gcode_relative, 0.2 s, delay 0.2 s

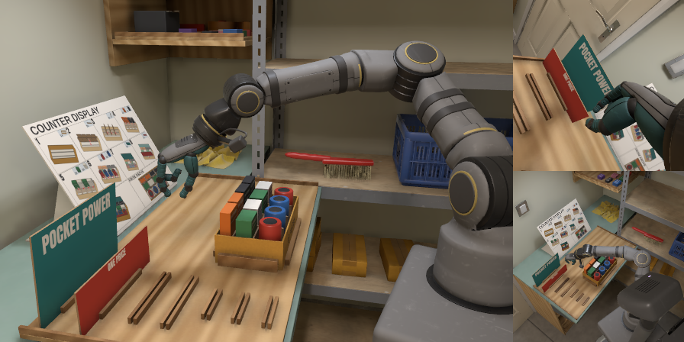R 567 116 171, 14 0 -99, 78 61 12, 7, tips 13 24 104, 13 52 104, 6 37 62. Base. Camera 77 688 461, 46 -83 -32, -87 -49 1

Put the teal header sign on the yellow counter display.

G91 G1 X28.9 Y40.3 Z8.2 A1.7 B0.4 C-5.7 S3.4
M100 (thumb) -0.9 -2.1 0.1
M100 (index) 0.1 2.4 0.3
M100 (middle) 0.3 0.0 0.7
